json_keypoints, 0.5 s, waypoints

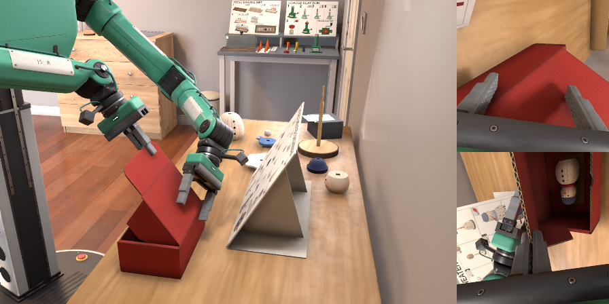R 596 -29 234, 55 23 -80, -74 -31 -60, 2. L 702 -3 104, 20 -74 -64, -12 -66 74, 88. Base. Camera 1270 -700 615, -52 77 -38, 83 56 0
{"right": {"points": [529.3, -56.5, 329.7, 604.1, -25.5, 240.4, 587.8, -32.3, 227.1]}, "left": {"points": [677.6, 86.0, 180.1, 695.2, -39.3, 143.6, 708.3, 32.8, 63.7]}, "base": [0.0, 0.0, 0.000]}

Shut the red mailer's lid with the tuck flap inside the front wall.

{"right": {"points": [525.7, -58.9, 327.0, 601.6, -27.4, 239.0, 587.0, -33.5, 226.4]}, "left": {"points": [677.3, 84.4, 180.7, 695.0, -40.9, 144.1, 708.1, 31.2, 64.2]}}
